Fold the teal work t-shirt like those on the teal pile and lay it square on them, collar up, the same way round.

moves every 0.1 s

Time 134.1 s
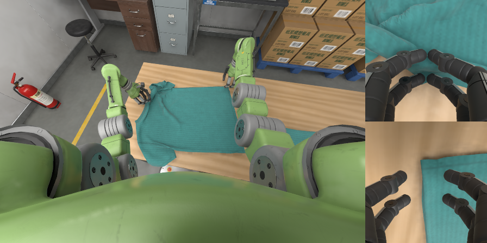C566 R576665394500600500501500400047t518468647i518531647m482531647r482469647e562599318 L441670362546589500500500400000t518508644i518495644m482493644r482507643e436611289 E500566

Lt500495498i500507497m500507497r500493497
R500500499 Lt500503502i500494503m500495503r500505503
Li500495502m500496502
R500499498
hold
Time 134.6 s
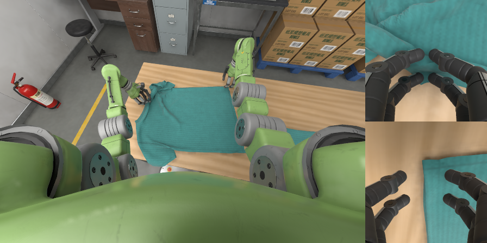C566 R576665395500600500501500400048t518468647i518532647m482532647r482468647e562598318 L441670362546589500500500400005t518511646i518490646m482489646r482511647e436611289 E500566

Lt500501500
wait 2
L500500499
L500501499
L501502499
L501503499
L500505499
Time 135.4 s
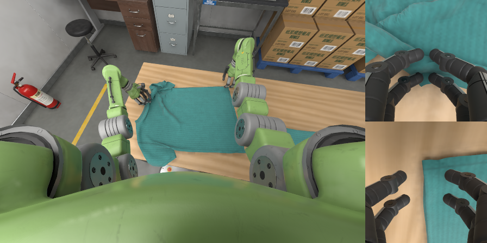C566 R576665395500600500501500400048t518468647i518532647m482532647r482468647e562598318 L441671362546589500500500400006t518511646i518489646m482489646r482511647e436611289 E500566

L499507499
L500506498
L500504499
L500505498
L500505498
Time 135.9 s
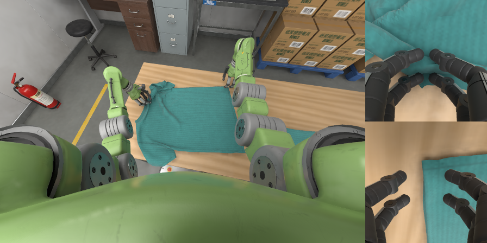C566 R576665395500600501501501400048t518468647i518532647m482532647r482468647e562598319 L441673363545589500500500400006t518511646i518489646m482490646r482512646e436612289 E500566

hold
Lm500499501
L500505498m500498501
Lr500499500
hold
Lm500497502
L498504497r500499501
L496503496
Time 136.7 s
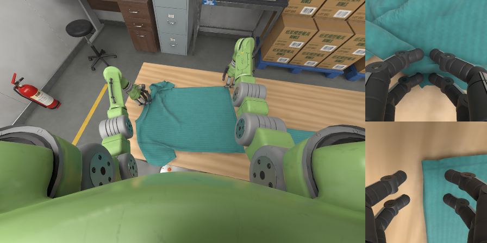C566 R576665395500600500501500400048t518468647i518532647m482532647r482468647e562598319 L440673363545589500500500400006t518511646i518489646m482489646r482511646e435612289 E500566

L494502496
L492502495
L489502493
L488502492
L488502493r500501500
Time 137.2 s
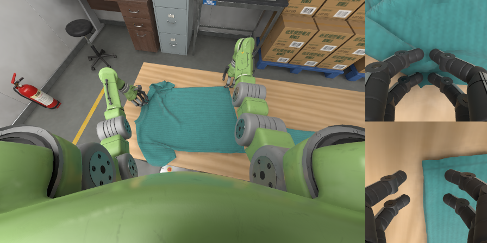C566 R576665395500600500501500400048t518468647i518532647m482532647r482468647e562598318 L435673361546589500500501400006t518511646i518489646m482488647r482510647e434612288 E500566

L488503494m500498501
L487503494r500502500
L487502493
L488502493
L488503493
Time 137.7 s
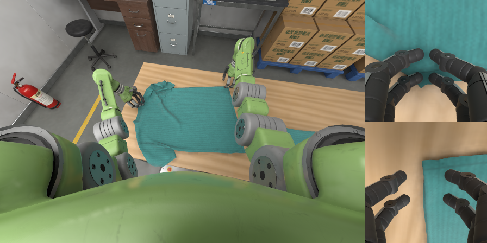C566 R576665395500600500501500400048t518468647i518532647m482532647r482468647e562598318 L429673358545589500500501400006t518511646i518489646m482488647r482512647e431612287 E500566

L488502493e495503501
L490502494
L492502495
L494503496
L496503497
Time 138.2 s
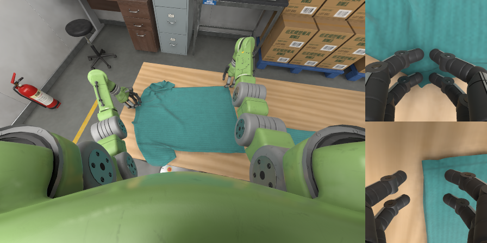C566 R576664395500600500501500400048t518468647i518532647m482532647r482468647e562598318 L424672357546589500500501400006t518511646i518489646m482488647r482512647e429612287 E500566

L498502497
hold
Lm500499500r500499500
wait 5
Lm500500501
Li500499500r500501500
L499499498
L500496498t500502500i500497500m500498500r500502499
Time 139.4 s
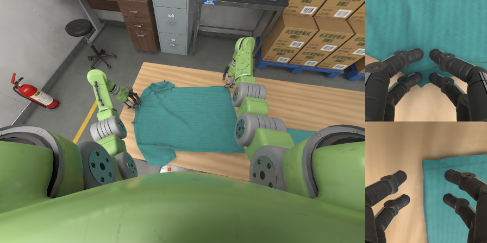C566 R576664395500600500501500400048t518468647i518532647m482532647r482468647e562598318 L424672356545589500500500400007t518511646i518488646m482488647r482512647e429611287 E500566

L500489499m500497500r500502500
L501482501500501501500t500503500i500497500r500502500
L505478507502502503500t500504500i500496500m500496499r500504500
L509479512503504506500t500503500i500497500m500498499r500503500
L515483517504506508500t500505500i500495500m500495500r500506500
